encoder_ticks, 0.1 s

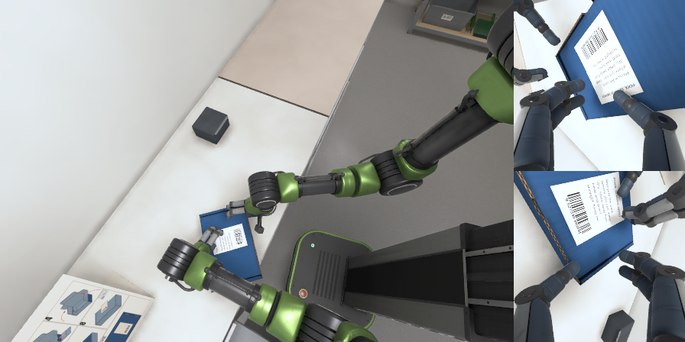R joints -25 -1 100 0 -101 6, 500 -35 123, 59 20 -78, 74 26 62, 52, tips 0 -35 146, 12 34 146, -12 34 146. L joints -8 17 76 -2 -92 -90, 554 66 107, -8 -62 -78, 12 77 -62, 37, tips 0 28 146, 12 -27 147, -12 -27 146. Torso joints 805. Base. Camera 355 138 903, 16 -39 -91, -96 -29 -4
1763,2039,3190,2046,896,2115,52,0,-35,146,12,34,146,-12,34,146,1951,2238,2911,2029,1006,1027,37,0,28,146,12,-27,147,-12,-27,146,805,0,0,2048

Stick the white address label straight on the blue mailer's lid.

1735,2017,3214,2046,881,2080,53,0,-36,146,12,34,146,-12,34,147,1951,2238,2888,2037,1018,1026,60,0,51,148,12,-27,147,-12,-27,146,804,0,0,2048
